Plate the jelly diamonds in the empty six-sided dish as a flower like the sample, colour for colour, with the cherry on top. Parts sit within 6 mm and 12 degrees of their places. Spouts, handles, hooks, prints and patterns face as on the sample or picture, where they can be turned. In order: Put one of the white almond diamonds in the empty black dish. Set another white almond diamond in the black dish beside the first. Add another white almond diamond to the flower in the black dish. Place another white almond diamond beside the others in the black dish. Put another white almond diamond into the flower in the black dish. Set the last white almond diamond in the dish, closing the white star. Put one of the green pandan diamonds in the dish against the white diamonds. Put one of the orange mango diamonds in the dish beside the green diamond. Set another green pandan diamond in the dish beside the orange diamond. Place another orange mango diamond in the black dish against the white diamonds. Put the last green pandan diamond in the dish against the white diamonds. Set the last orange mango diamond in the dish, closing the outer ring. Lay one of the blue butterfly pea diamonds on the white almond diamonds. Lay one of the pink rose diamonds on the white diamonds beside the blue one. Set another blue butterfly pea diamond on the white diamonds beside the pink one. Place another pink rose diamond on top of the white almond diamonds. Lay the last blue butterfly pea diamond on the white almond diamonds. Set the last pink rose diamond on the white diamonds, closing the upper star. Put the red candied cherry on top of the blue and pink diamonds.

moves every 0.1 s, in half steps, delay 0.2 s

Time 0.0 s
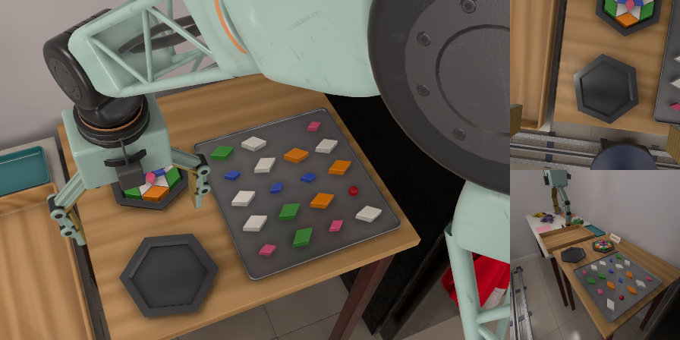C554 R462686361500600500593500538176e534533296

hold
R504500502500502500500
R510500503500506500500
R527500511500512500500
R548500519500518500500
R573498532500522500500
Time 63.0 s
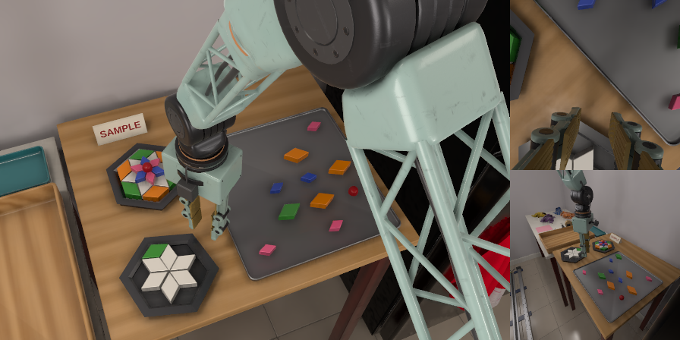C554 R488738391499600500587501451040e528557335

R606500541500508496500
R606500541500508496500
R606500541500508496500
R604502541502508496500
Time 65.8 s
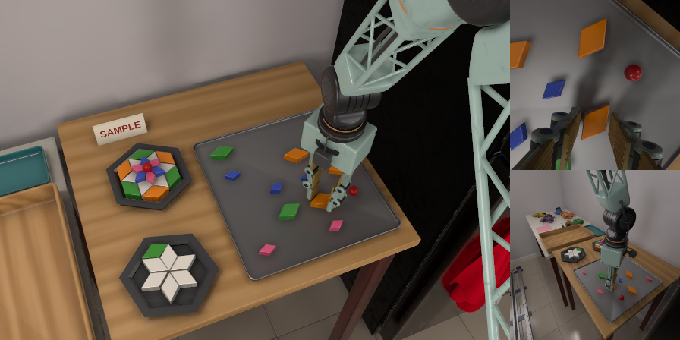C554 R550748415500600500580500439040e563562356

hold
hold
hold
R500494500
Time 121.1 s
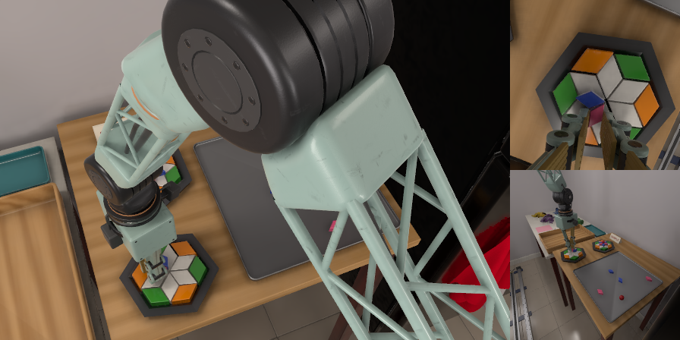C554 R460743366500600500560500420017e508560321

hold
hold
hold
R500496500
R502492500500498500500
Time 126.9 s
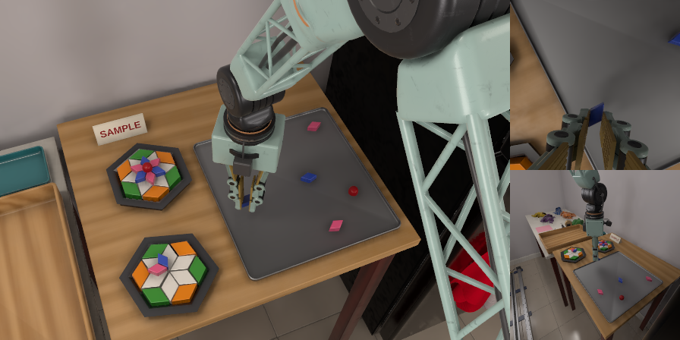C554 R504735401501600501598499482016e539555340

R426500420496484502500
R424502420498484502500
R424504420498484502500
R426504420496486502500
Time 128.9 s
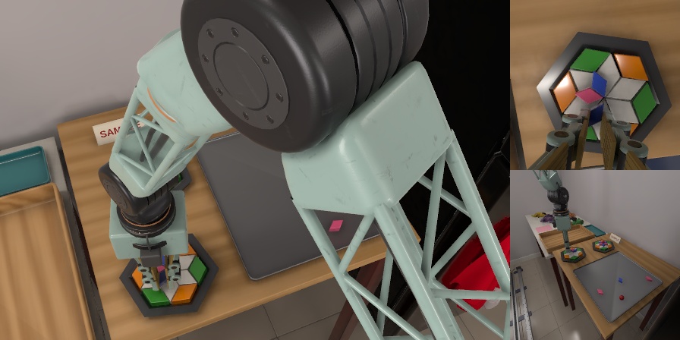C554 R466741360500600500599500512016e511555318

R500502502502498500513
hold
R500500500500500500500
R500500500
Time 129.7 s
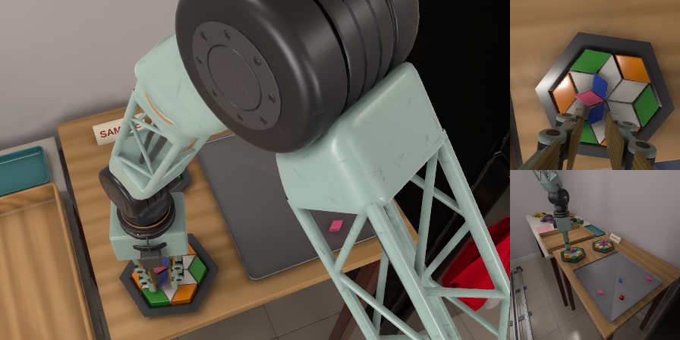C554 R466742360500600500599500512029e510557319

R506486503500504500500
R513482507500508500500
R533478515500512500500
R556480524500514500500
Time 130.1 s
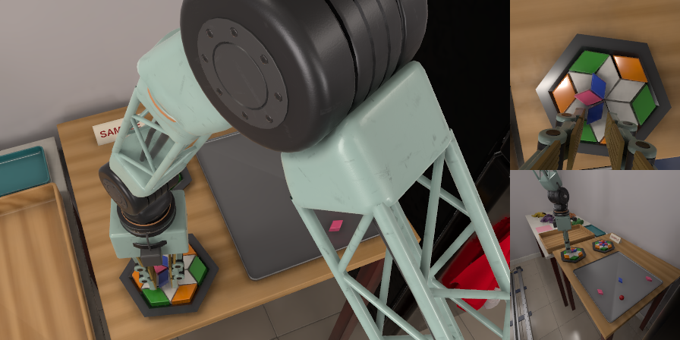C554 R466740361500600500599500510029e511556318

R577484534500514500500
R588490539500514500500
R594494542500514498500
R596500542500514498500
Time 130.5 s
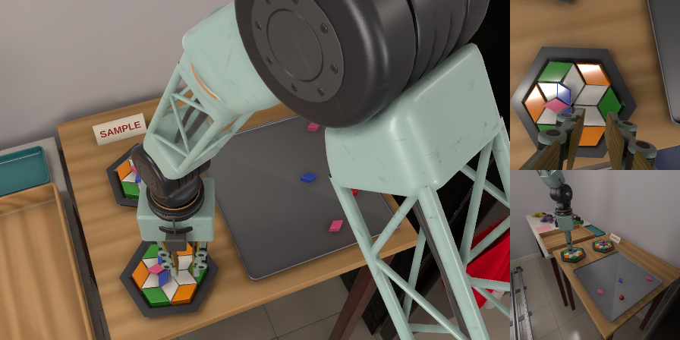C554 R479736367499600500600501501029e520551320

R594500542500514496500
R596500542500514496500
R594500542500514496500
R596500542500514496500
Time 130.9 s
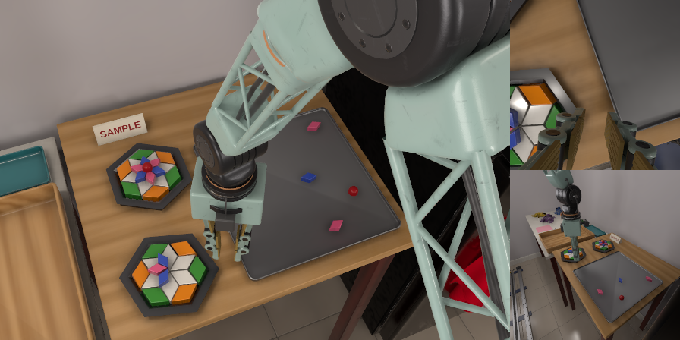C554 R500736376499600500599501490029e532549326

R596500542500514496500
R596500542502514496500
R596502542502514496500
R594504542500514496500
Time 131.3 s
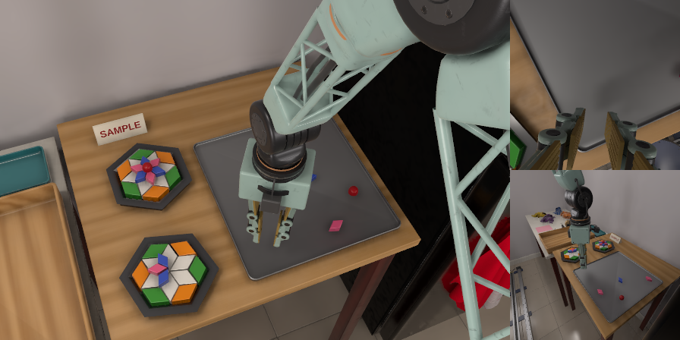C554 R520736385498600499598501480029e545548333

R594508542500514496500
R594512542500514496500
R586516539502514496500
R577518534502514496500
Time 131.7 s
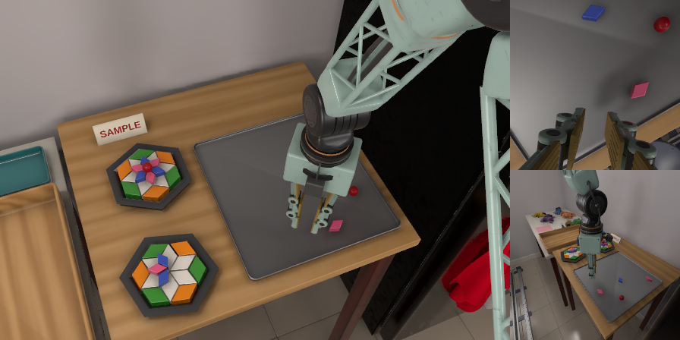C554 R540737393498600499595501469029e558549339

R560518526502512496500
R542518518500508496500
R523514510500504496500
R512510505502502496500
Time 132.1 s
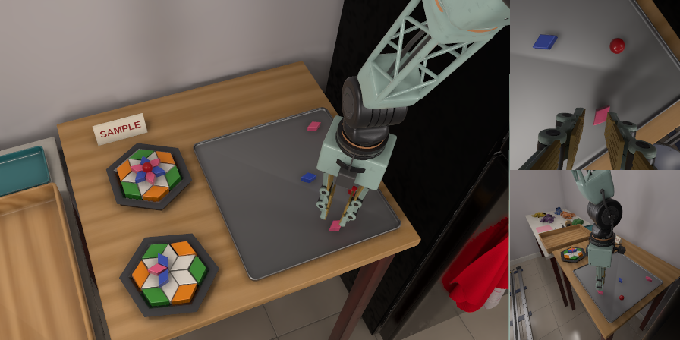C554 R555740400498600499592502460029e568551345

hold
hold
hold
hold
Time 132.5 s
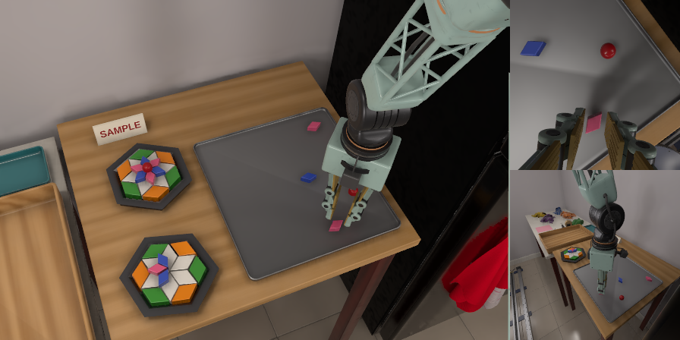C554 R558742401499600500591501459029e569553348

R500508502500504500500
R500516504500506500500
R500522504
R500524500500502500500
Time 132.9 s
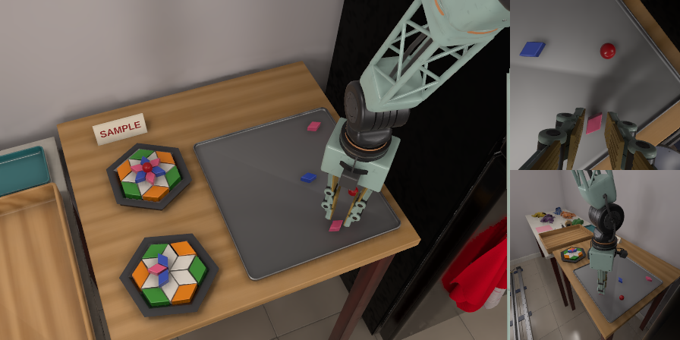C554 R557743401500600500591500458029e569553348

R500520498
R500516500
hold
R500504500
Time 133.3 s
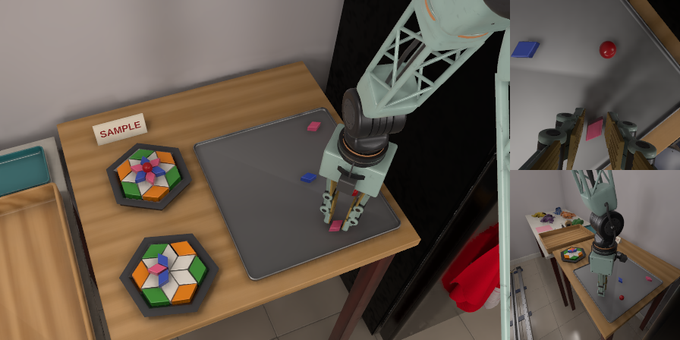C554 R557748401500600500590500456029e568556351

hold
R500500500500500500486
hold
R500500500
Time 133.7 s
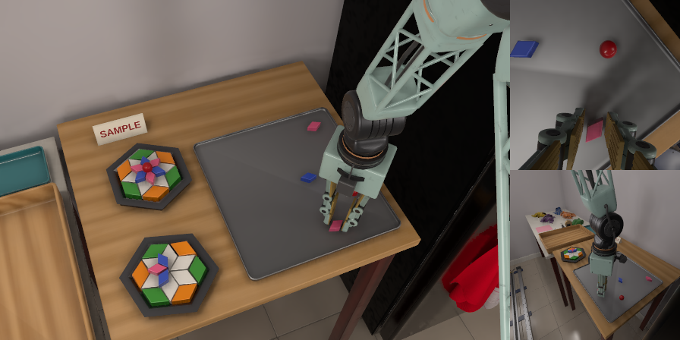C554 R557749401500600500590500456029e568557352

hold
hold
hold
hold
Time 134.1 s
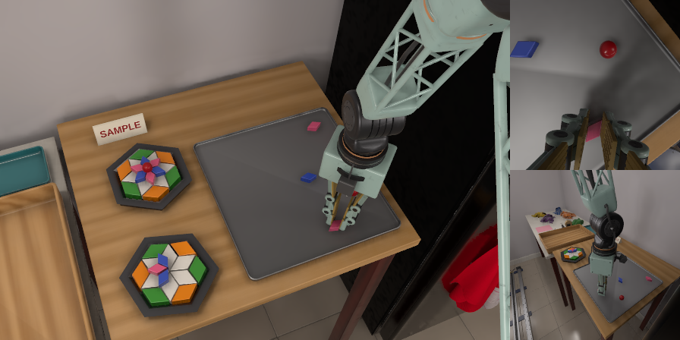C554 R557748401500600500590500456017e568557352

hold
R500492500
R500482500500502500500
R496468498500512500500
R488460495500522500500
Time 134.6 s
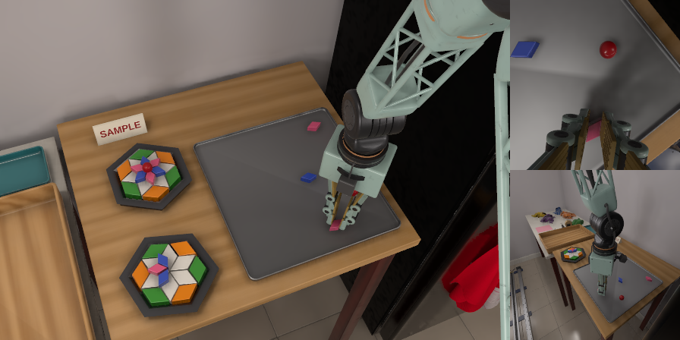C554 R557747401500600500590500456016e568557352

R469456487500530500500
R450456477500536500500
R431466469498540500500
R419476462498540500500
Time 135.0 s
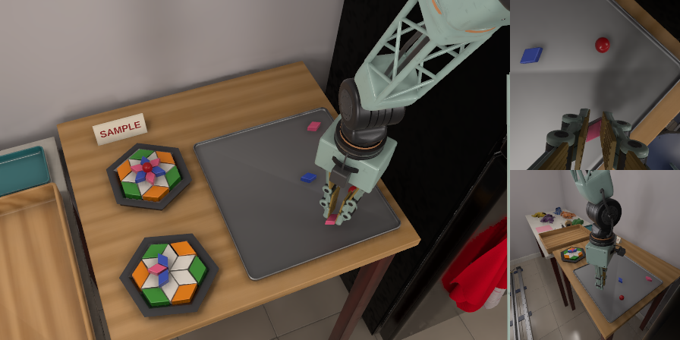C554 R553739400500600501581501441016e567551345

R414490461498538500500
R414498459498538502500
R414502461500538502500
R414502459500538502500
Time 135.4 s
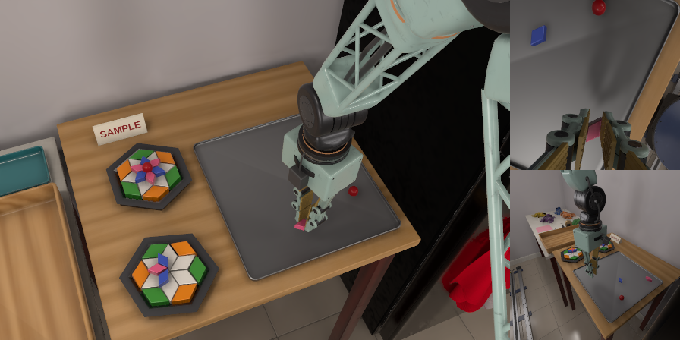C554 R536734391501600501560500420016e557547337

R412500459500538504500
R414500461498538504500
R414500461498538504500
R414502459498538504500
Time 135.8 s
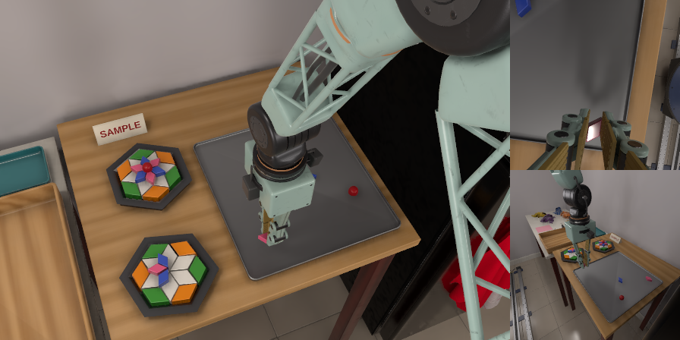C554 R517735383502600501534500406016e545547331

R414502459498540504500
R414502459500540504500
R414504461500538504500
R416506461498538504500
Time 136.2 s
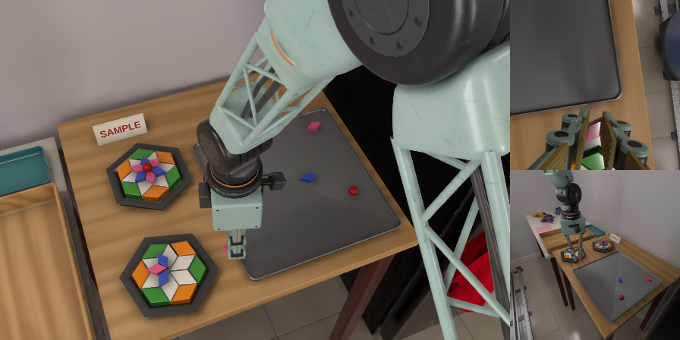C554 R499734374502600501505500400016e534548326

R421506464498538504500
R429508469500538504500
R446506474500532504500
R464508482498526504500
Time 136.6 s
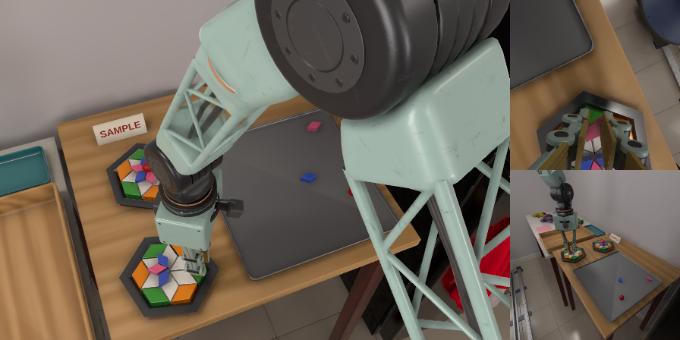C554 R481736366502600501477501403016e523550321

R479506490498516504500
R490504497
R498502500500502502500
hold
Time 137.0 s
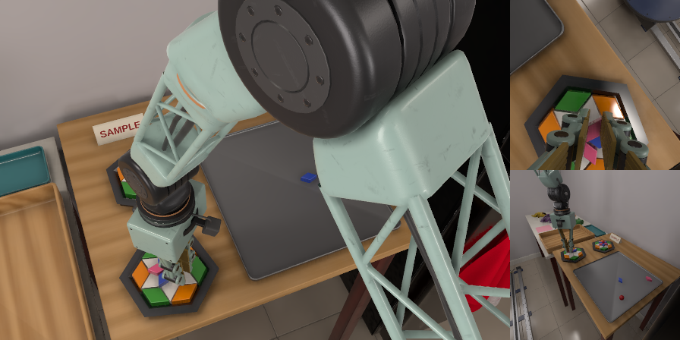C554 R474737363501600500461501408016e517552318

hold
hold
R500506502
R500514504
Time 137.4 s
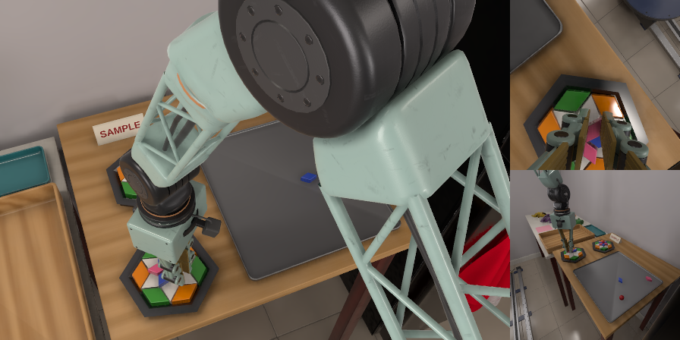C554 R474737363500600500461500408016e517552318

R500520504
R498520502
R498516500
R496514500
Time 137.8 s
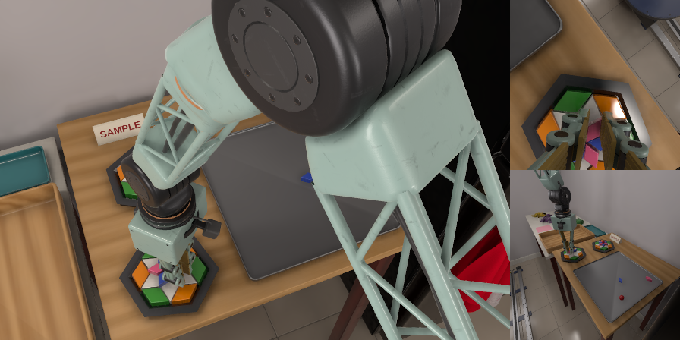C554 R474740363500600500461500408016e516554320

hold
R498504500500500500512
hold
hold
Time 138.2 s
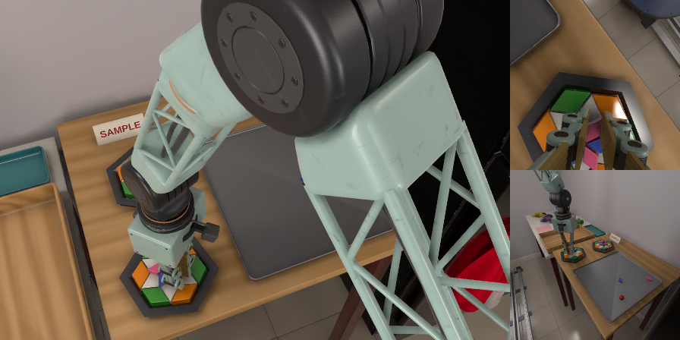C554 R473743363500600500461500408016e514555321

hold
hold
hold
R500496500
R500492500500498500500
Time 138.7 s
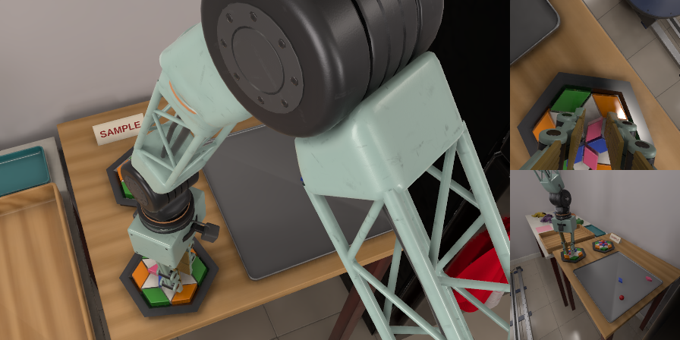C554 R473743363500600500461500408029e514555321

R504484504500492500500
R511480511500484500500
R528478525500476500500
R542480540500474500500
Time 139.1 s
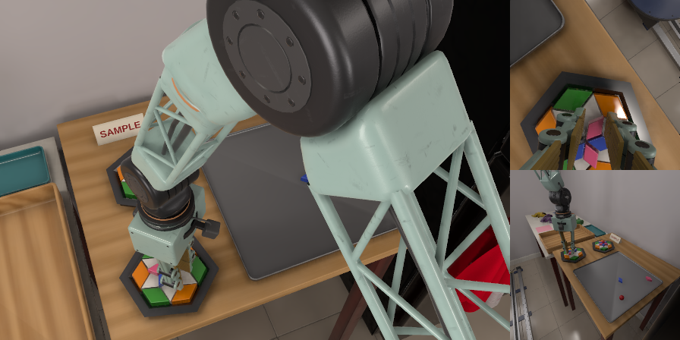C554 R474740364500600500465500406029e515554321

R558484558500472500500
R570490567500472500500
R575496572500472500500
R575498572500472498500
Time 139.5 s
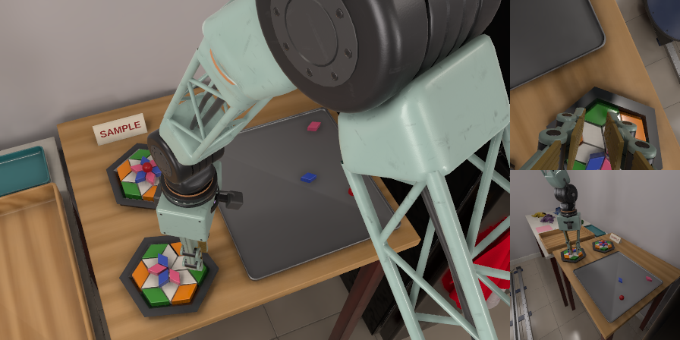C554 R484736374499600500484500401029e523552324

R573500572500472498500
R573502572502472498500
R575500572502472496500
R575500572502472496500
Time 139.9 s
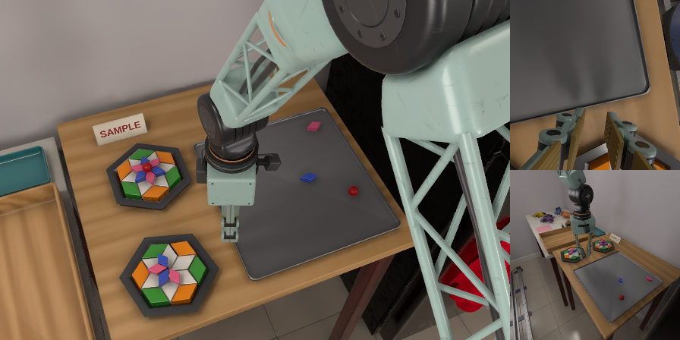C554 R500736389499600499505499400029e534553333

R573502572504472498500
R575502572502472498500
R575502572502472498500
R573502574502474496500
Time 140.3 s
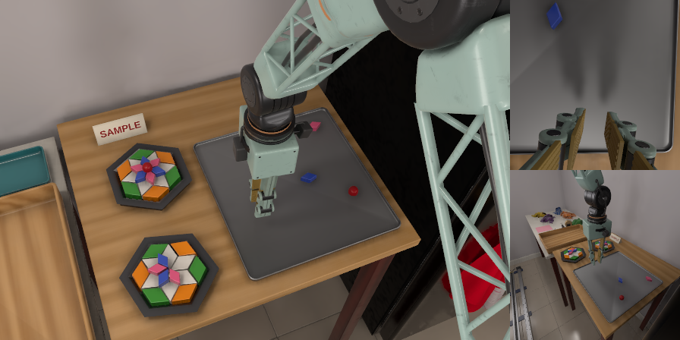C554 R516736404499600499527499404029e544555342

R573506572504474496500
R571512570504472498500
R568518565502472498500
R560518558502472498500
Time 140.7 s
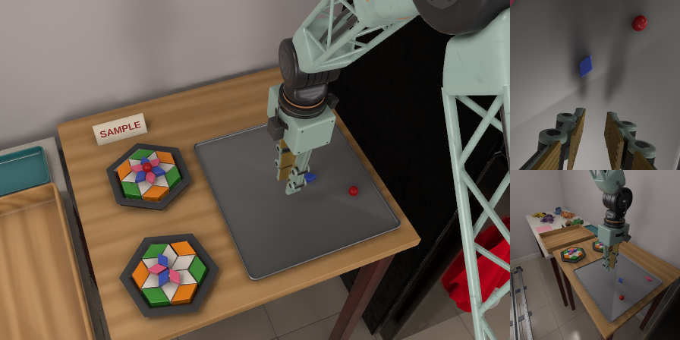C554 R532737420499600499546499411029e554559350

R546520545504476496500
R533518532504482496500
R516512518504490498500
R507508509502496498500
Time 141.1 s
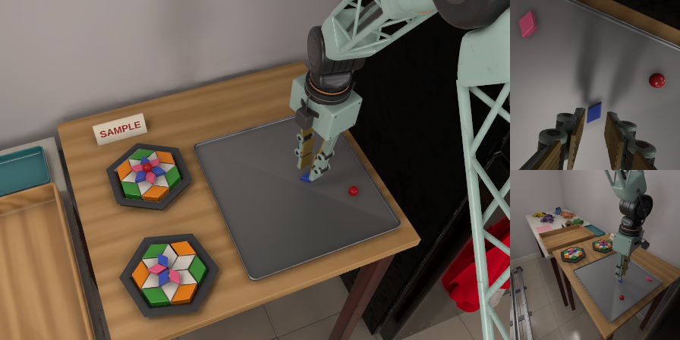C554 R543741431499600499562499421029e562565359

R502504502502498498500
R498502500
hold
hold
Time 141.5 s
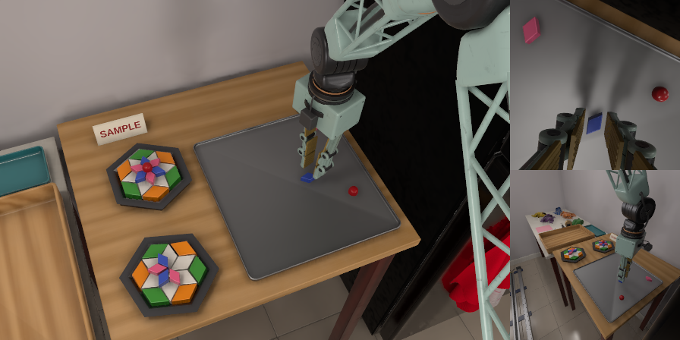C554 R545742433500600500565500424029e563566361

R500508500
R500516500
R500522500
R500522500
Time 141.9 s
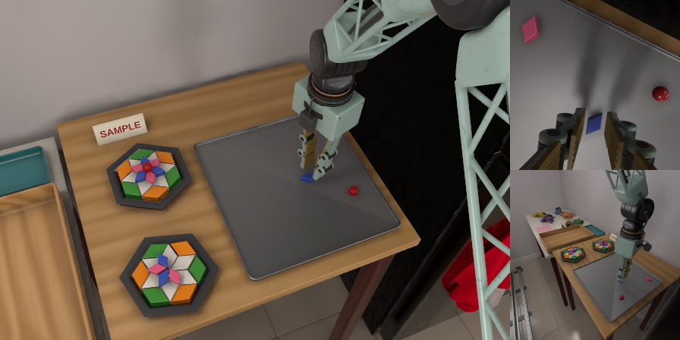C554 R545743433500600500565500424029e562566361

R500520500
R500516500
R500508500
R500504500
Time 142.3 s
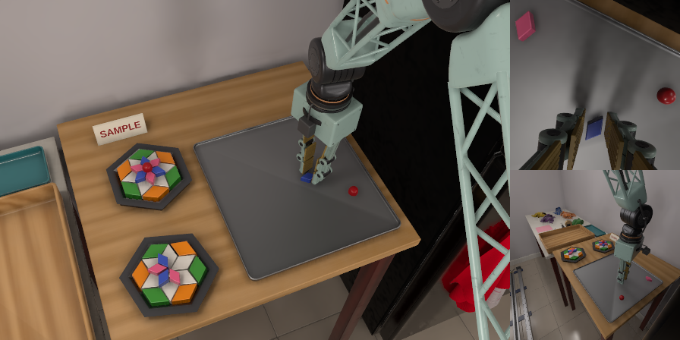C554 R545748433500600500565500424029e562569363

hold
R500500500500500500487
hold
hold
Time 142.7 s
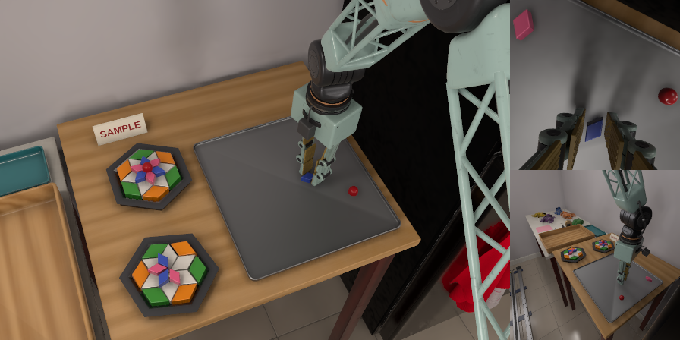C554 R545749433500600500565500424029e562570364

hold
hold
hold
hold
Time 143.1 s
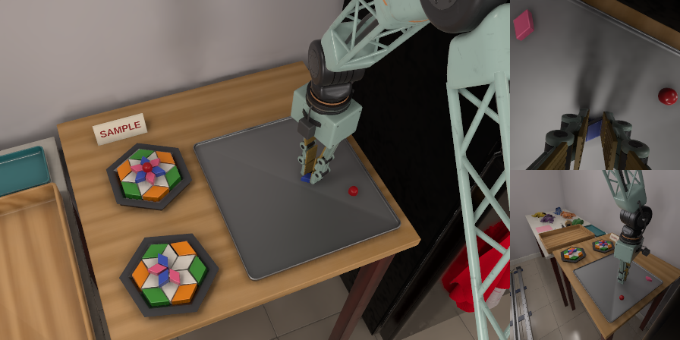C554 R545749433500600500565500424018e562570364

hold
R500492500
R500482500
R496468496500502500500
R489460491
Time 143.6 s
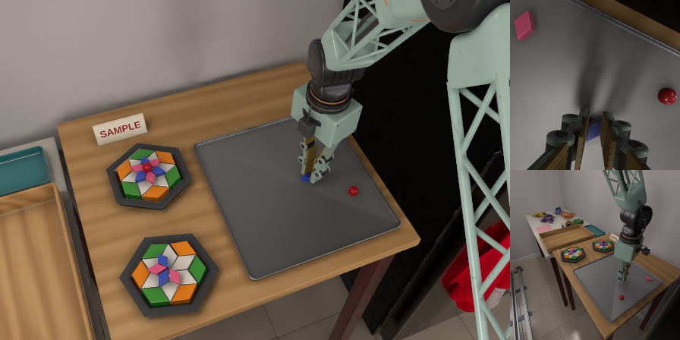C554 R545747433500600500565500424017e562569363

R470454475
R452456459
R436466441500502500500
R427476432
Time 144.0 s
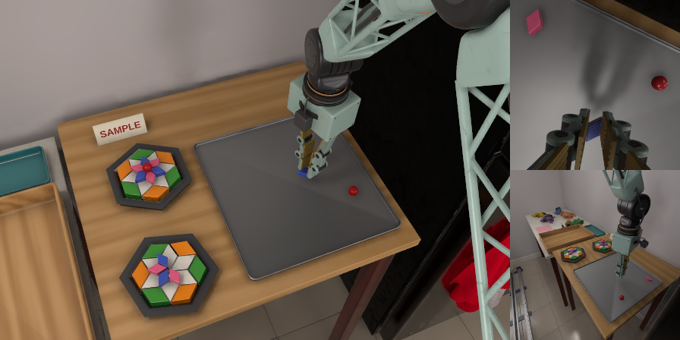C554 R541739429500600500564500423017e561564358

R421488428498502500500
R419498429
R419502429
R419500427498502502500
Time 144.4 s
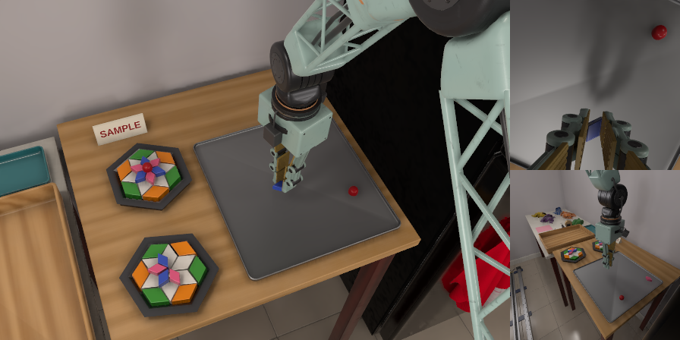C554 R525734415501600501563501422017e552557347

R419498427
R419502427
R419502427496502502500
R419502427
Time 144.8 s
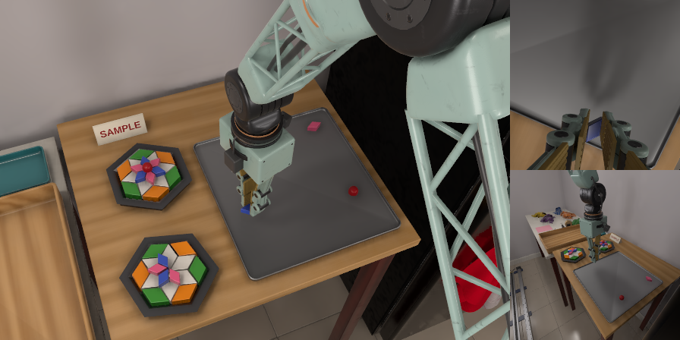C554 R507734399501600502562501422017e541554339

R419502429
R419504429498502504500
R424506434
R436508441
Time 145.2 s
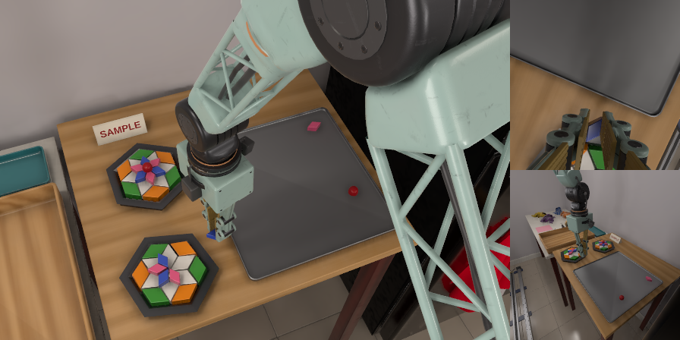C554 R490735384501600501561500421017e530553330

R450508455
R465508468
R480506484
R491504493498502502500
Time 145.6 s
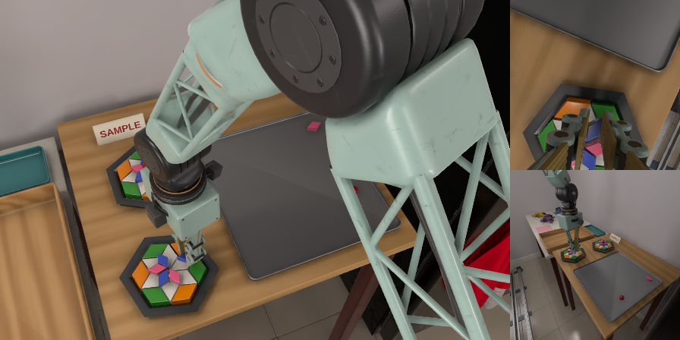C554 R478736372501600501561500420017e521553324

hold
R500500500498500502500
hold
hold
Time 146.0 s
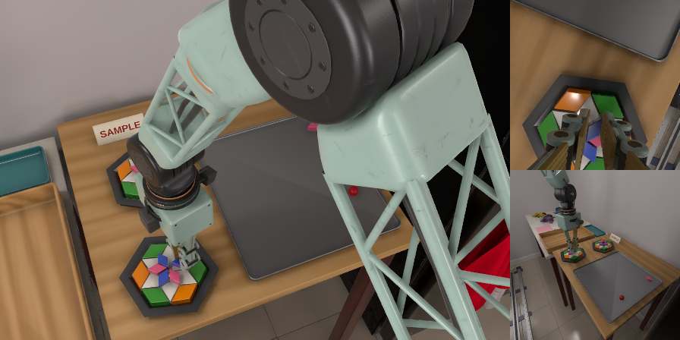C554 R476737371501600500560500420017e519554323

R498508500
R498516502
R498520502
R498520500
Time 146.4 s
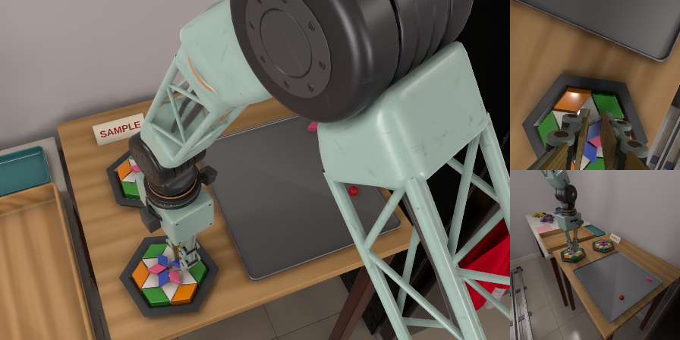C554 R475738371500600500560500420017e519554323

R496518498
R496514496
R498506498
R500502500500500500512
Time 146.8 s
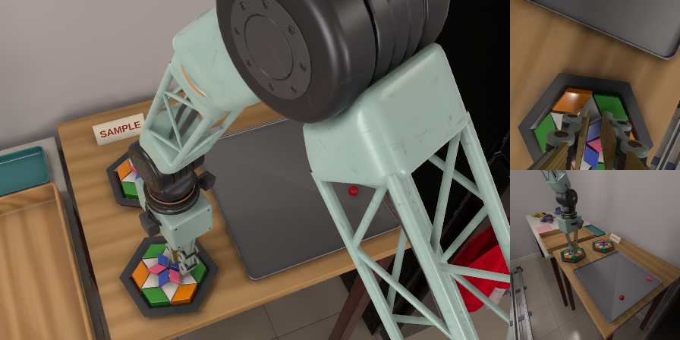C554 R475742371500600500560499420017e517557326

hold
hold
hold
hold
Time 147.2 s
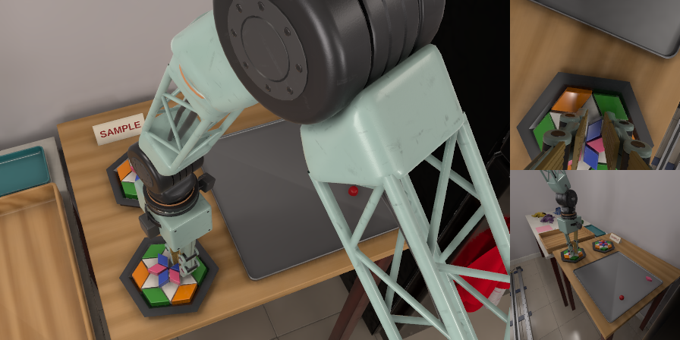C554 R475743371500600500560499420028e516557326

hold
R500496500
R500492500
R504486504502498500500
R509480513502496500500
R523478530500494500500
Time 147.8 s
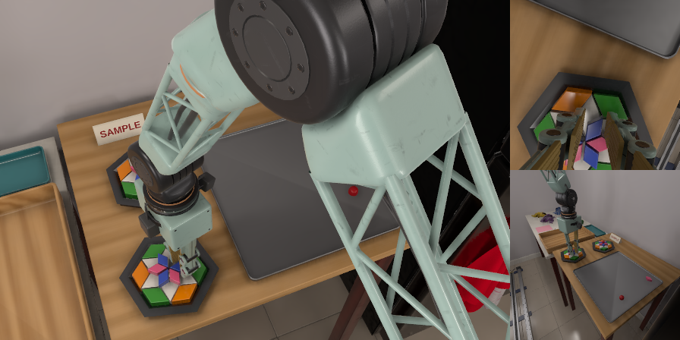C554 R475742371500600500560500420029e516557325

R537478550498494500500
R549486567498492500500
R558490578500492500500
R562496585502494500500
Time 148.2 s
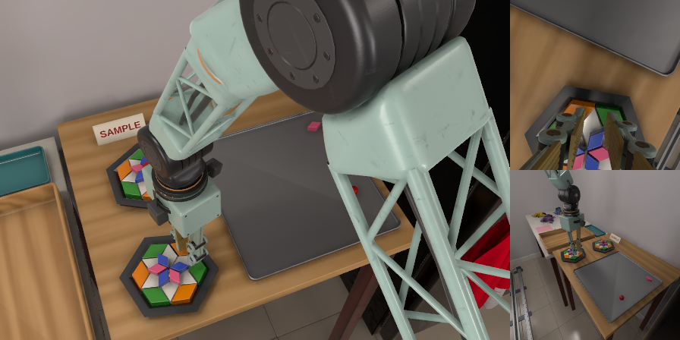C554 R479738377500600500563500423029e521555327

R564498585502494500500
R564500585502492498500
R563500587502492498500
R562500587502494498500
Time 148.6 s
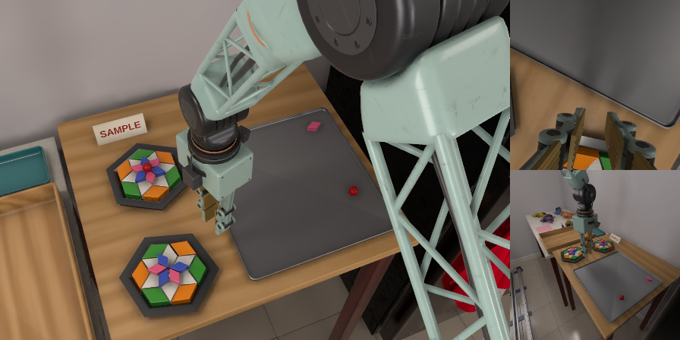C554 R492736394499600499567500426029e531556336

R563500587504494498500
R562502585504494498500
R562500583504492498500
R562502585502492498500
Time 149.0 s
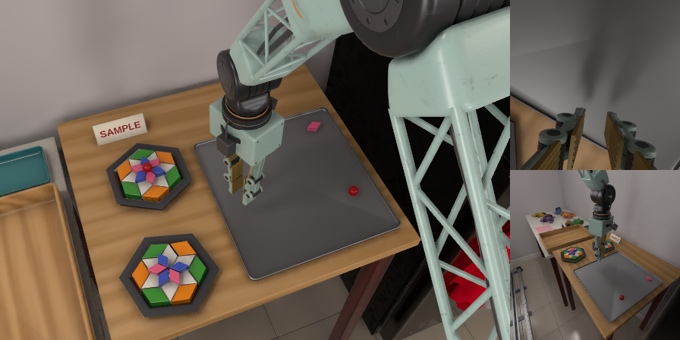C554 R506736413499600499571500430029e540560346

R563502587502494498500
R563500587504494498500
R564500585504492498500
R562500585504492498500
